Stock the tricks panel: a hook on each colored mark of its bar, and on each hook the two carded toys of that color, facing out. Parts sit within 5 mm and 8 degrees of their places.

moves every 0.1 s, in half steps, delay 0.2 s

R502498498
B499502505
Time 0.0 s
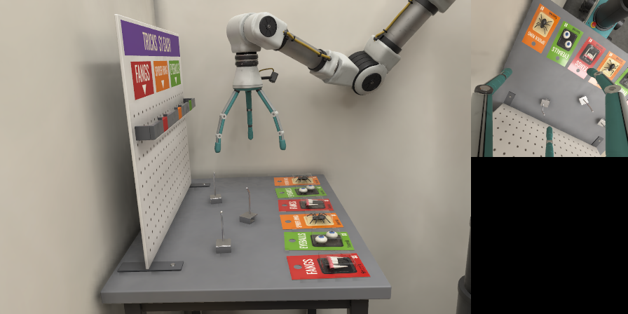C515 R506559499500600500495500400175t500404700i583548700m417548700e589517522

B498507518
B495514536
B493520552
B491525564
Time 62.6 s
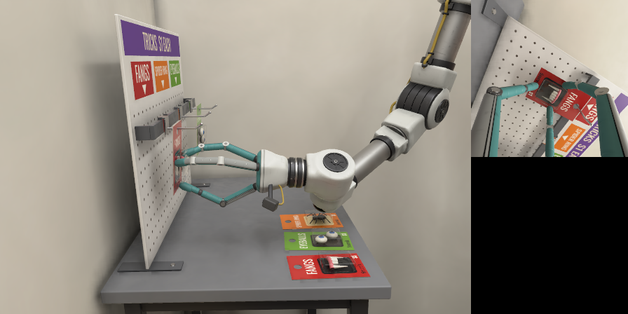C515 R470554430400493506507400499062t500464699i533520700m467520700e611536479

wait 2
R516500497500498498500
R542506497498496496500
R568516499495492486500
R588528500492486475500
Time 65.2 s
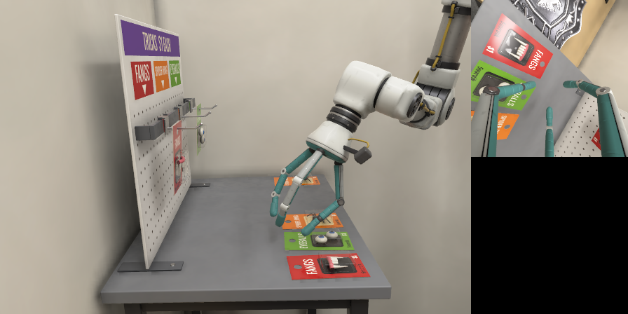C515 R522579415453587486412453504068t500460699i535520700m465520700e618537485

R572504441519504455500
R564504447517504461500
R549502461514502473500
R530500476
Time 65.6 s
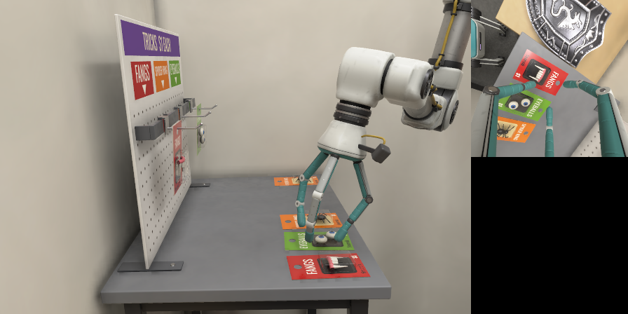C515 R535581406476597496403476502068t500460699i535520700m465520700e613537469

R515498489505500492500
hold
hold
hold
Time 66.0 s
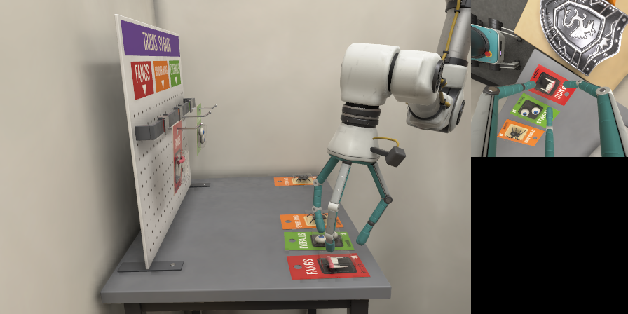C515 R540582403485599501401485502068t500460699i535520700m465520700e612536464

R498510498500500494500
R496522498499500488500
R494538500499500482500
R494546500497500480500
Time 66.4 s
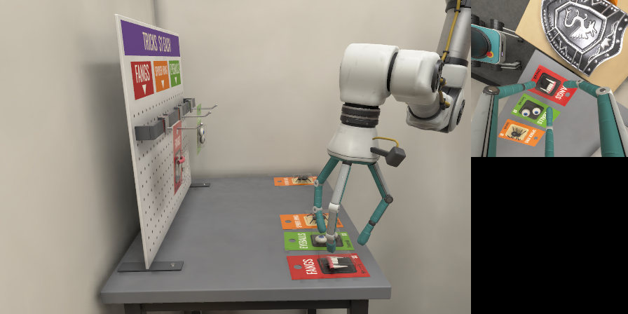C515 R540582403487599501401487502068t500460699i535520700m465520700e611536464

R496548498499500482500
R498542498499500486500
R500528498
hold
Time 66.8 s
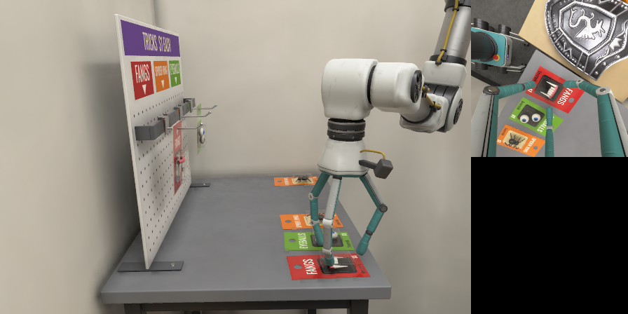C515 R539590403497600500400497502068t500460699i535520700m465520700e608535461

hold
hold
hold
Rt500505500i496497500m505497500
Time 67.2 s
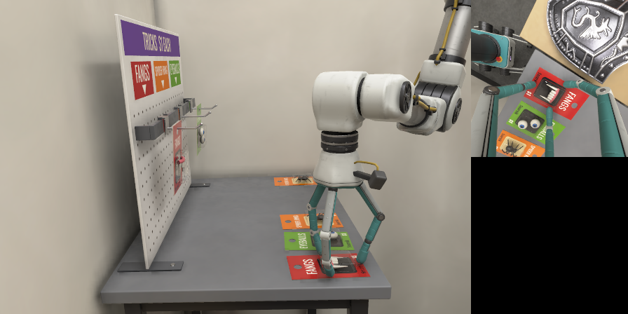C515 R539592403500600500400500502068t500460699i535520700m465520700e608535461

R502498500
Rt500505500i495497500m505497500
Rt500505500i495498500m504498500
Rt500502500i496498499m504498499
Rt500505499i492495498m509495498
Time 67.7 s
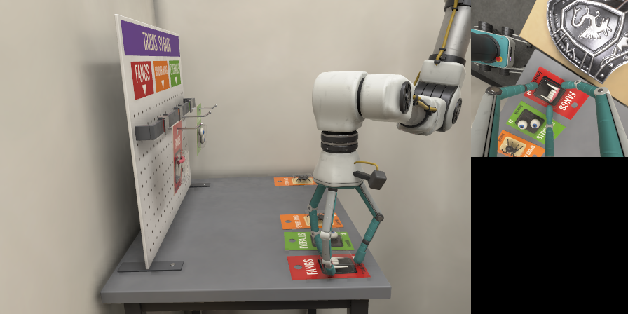C515 R539592403500600500400500502058t500465699i531517700m470517700e608535461

R500488502500500504500t500505499i491495498m510495498
R496470506499500514500
R487452515496500526500t500505499m508496498e515508539
R476442526493500538500
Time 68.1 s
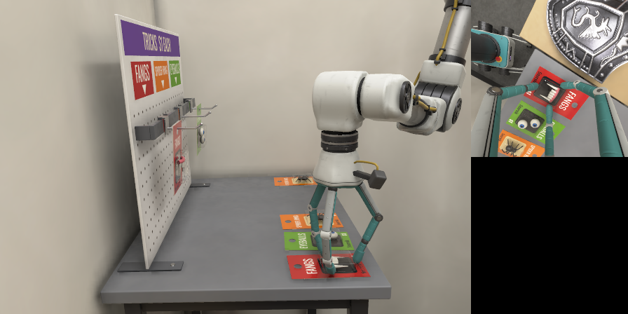C515 R539591403498600500400498502054t500467699i530516699m471516700e608535462

R463442537489498545500
R452448547486498549500
R446454552486496549500
R446458552486496551500
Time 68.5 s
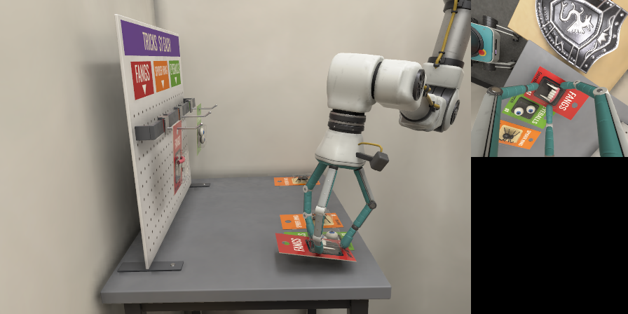C515 R532583408477597495403477502054t500467699i530516699m471516699e613537472

R446462550488496551500
R450466549490498553500
R454470547492500554500
R457474543492500554500
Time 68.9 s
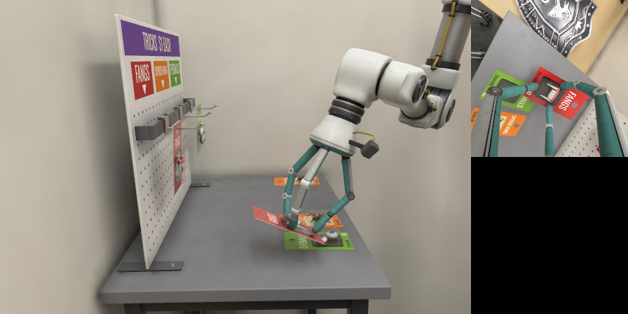C515 R522577415453587488412453503054t500467699i530517699m471516699e618537486

R461476541494502554500e551492568
R463478539494502554500
R463478535496504554500
R464478531498504554500
